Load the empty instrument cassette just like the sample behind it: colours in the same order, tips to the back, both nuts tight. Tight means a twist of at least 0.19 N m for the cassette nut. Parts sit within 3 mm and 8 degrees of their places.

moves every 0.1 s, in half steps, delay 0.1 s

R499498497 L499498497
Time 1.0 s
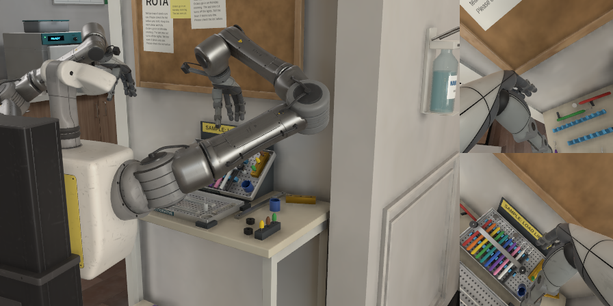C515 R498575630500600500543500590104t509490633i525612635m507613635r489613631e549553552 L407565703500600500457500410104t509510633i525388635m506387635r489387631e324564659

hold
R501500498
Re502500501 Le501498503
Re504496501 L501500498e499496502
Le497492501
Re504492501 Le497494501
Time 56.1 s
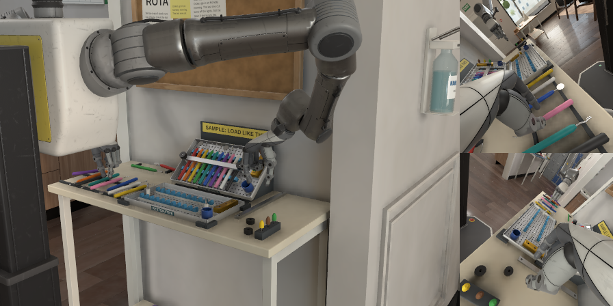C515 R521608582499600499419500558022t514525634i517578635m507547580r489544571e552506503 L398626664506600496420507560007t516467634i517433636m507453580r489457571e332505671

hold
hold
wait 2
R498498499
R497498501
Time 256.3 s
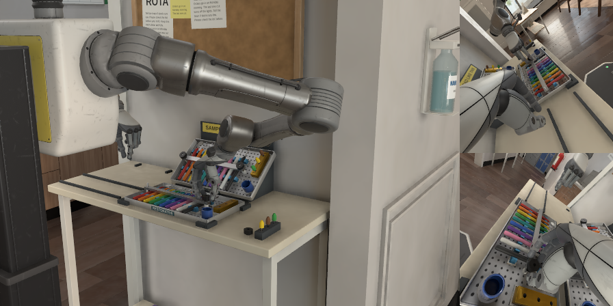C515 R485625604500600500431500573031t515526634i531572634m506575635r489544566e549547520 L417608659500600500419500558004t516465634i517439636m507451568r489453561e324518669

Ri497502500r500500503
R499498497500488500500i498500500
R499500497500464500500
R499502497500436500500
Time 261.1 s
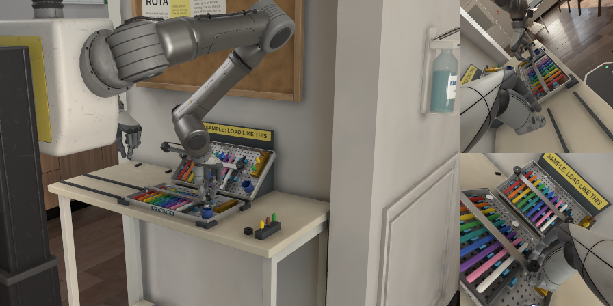C515 R484625604500600500537500593019t515530634i526565635m506565636r489544571e526505577 L417608659500600500419500558004t516465634i517439636m507451568r489453561e324518669

Rt503530489i497484494m499485493r500500497
Rt503527490m499486493r500500497
R499498497500512500500t502527490r500500497
R501498498500536500500t502527490r500500497
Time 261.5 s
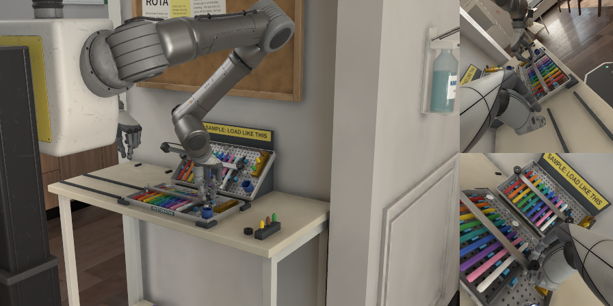C515 R484625604500600500538500593015t516532634i526564635m506564635r489544567e526506577 L417608659500600500419500558004t516465634i517439636m507451568r489453561e324518669

R501498498500564500500t503529489m499486493r500500497
R499500497500590500500t503533486i496483493m499484492r500501497e484552522
R499500497500604500500t504537484i496481492m499483491r500501497
R499498497501610498500t504538483i496480492m499482491r500501497
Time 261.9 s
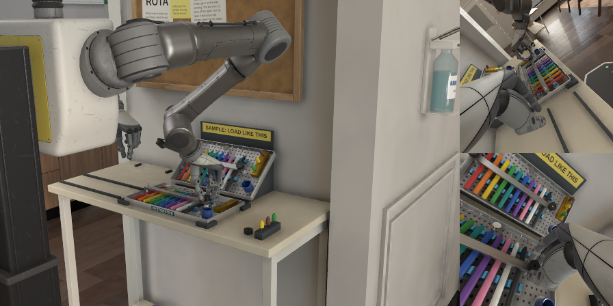C515 R484625604499600500578500563015t516533634i526564635m507564635r489544563e525513580 L417608659500600500419500558004t516465634i517439636m507451568r489453561e324518669

R501498498498610499500t504537483r500501498
R501498498498610499500t504537483
R499498496500610500500t504537483m500481490r500502499
R499498496500610500500t504537483
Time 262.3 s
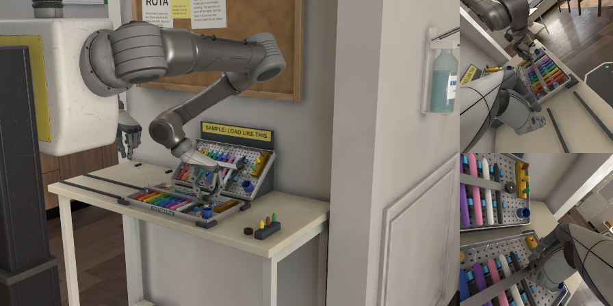C515 R484625604500600500599500489014t516533634i526563636m505565635r489546561e523526581 L417608659500600500419500558004t516465634i517439636m507451568r489453561e324518669

R499500496500610500500t503537483i496480491e508548484
R501500498500610500500t503537483e503524492
R501498498500608500500t503537483
R501498498502606501500t503537483
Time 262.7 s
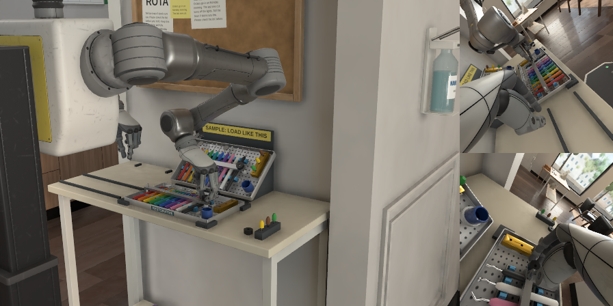C515 R484625604501600499562499421015t516533634i526563635m507565635r489547560e523535579 L417608659500600500419500558004t516465634i517439636m507451568r489453561e324518669

R501498498502608501500t503537483
R501498498502608501500t503537483
R501498498501608503500t503537483
R501498498501608503500t503537483
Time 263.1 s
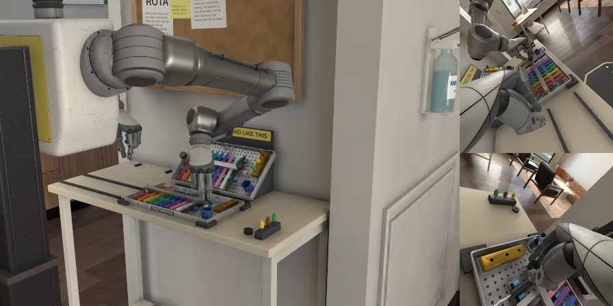C515 R484625604500600499479499402015t516533634i526563635m507565635r489547560e531544568 L417608659500600500419500558004t516465634i517439636m507451568r489453561e324518669

R501498498502610501500t503537483
R501498498502608501500t503537483
R501498498502608501500t503537483
R503498499502608501500t503537483
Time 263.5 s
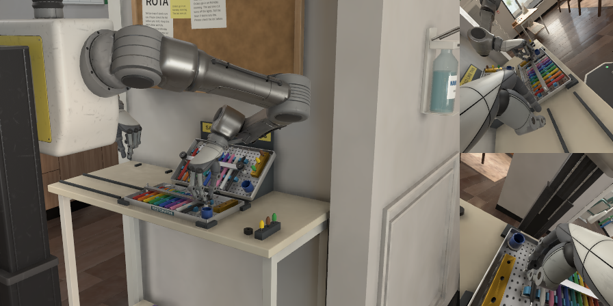C515 R484625604500600499422499438015t516533634i526563635m507565635r489547560e537548555 L417608659500600500419500558004t516465634i517439636m507451568r489453561e324518669

R503498499504610499500t503537483
R503498499504610499500t503536483
R503498497504608499500t502536483
R503498497503610499500t502536483
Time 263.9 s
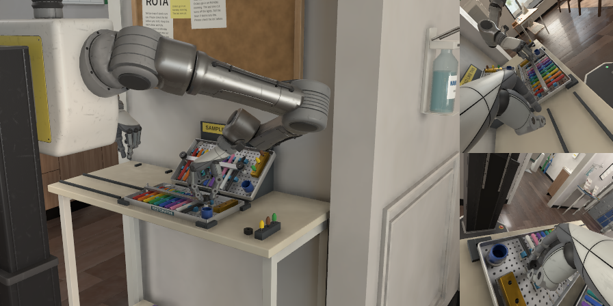C515 R484625604500600499401500511015t516533634i526563635m507565635r489547560e545549535 L417608659500600500419500558004t516465634i517439636m507451568r489453561e323518669

R503498497502598501500t502536484e518476443
R503498499504580501500t502536484
R503498499504552499500t502536484
Rt502536484
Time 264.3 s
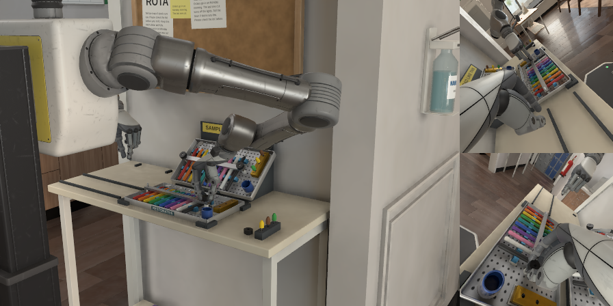C515 R484625604499600499428500569015t516534634i526564636m507565635r489547560e549545523 L417608659500600500419500558004t516465634i517439636m507451568r489453561e324518669

R501496498503504499500t502536484
Rt502536484
Rt502536484
Rt500519494i498489496m500490496
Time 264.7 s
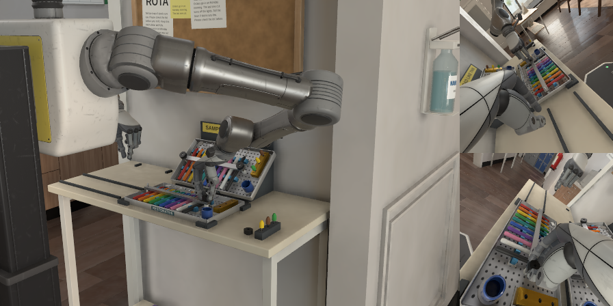C515 R484625604499600500432499573015t516533634i526564635m507565635r489547560e550543523 L417608659500600500419500558004t516465634i517439636m507451568r489453561e324518669

Rt500499500i500499500m500499500
R503498499i500501500m500501500
hold
Rt500500499i499500499m500500499
Ri499500500m500501500
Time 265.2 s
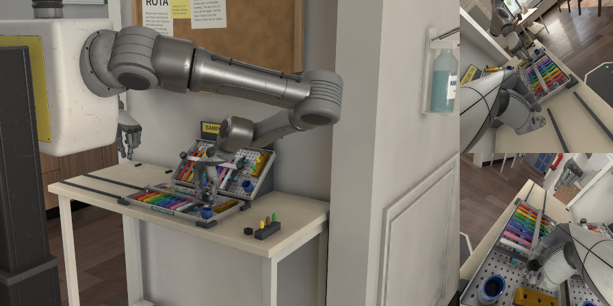C515 R484625604499600500432499573020t515531634i526566636m507567636r489547560e550543522 L417608659500600500419500558004t516465634i517439636m507451568r489453561e324518669

Rt499496500i499504500m500504500
Rt499493500i499510499m500509499r500498505
Rt499492501i500514499m500510500
Rt499495501i500509500m500507500r500499506
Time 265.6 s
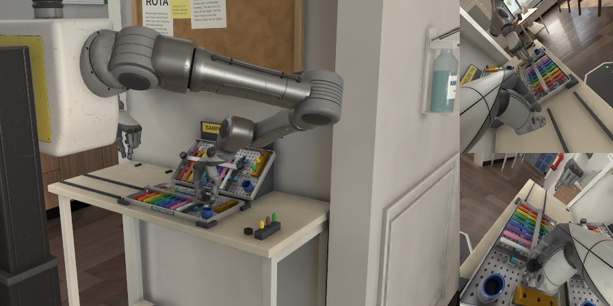C515 R485625604500600500432499573031t515526633i525573635m507574635r489546563e550543523 L417608659500600500419500558004t516465634i517439636m507451568r489453561e324518669

Rt500498500i500503500r500499506
Ri500499500r500499505
R499498497500488500500t500501500r500499504
R499500497500464500500r500499502
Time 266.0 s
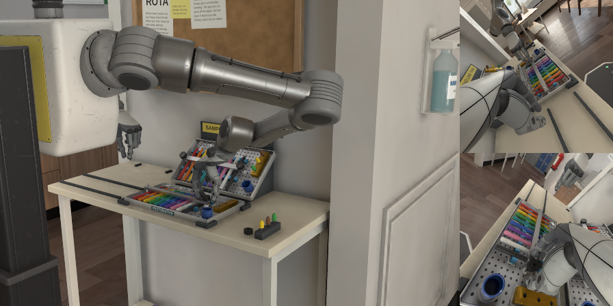C515 R485625604500600500431500572039t514523634i525579635m507578635r489544570e550543523 L417608659500600500419500558004t516465634i517439636m507451568r489453561e324518669

R499502497498436499500
R499500497500412500500
R499500497500396500500
R498498499500390500500
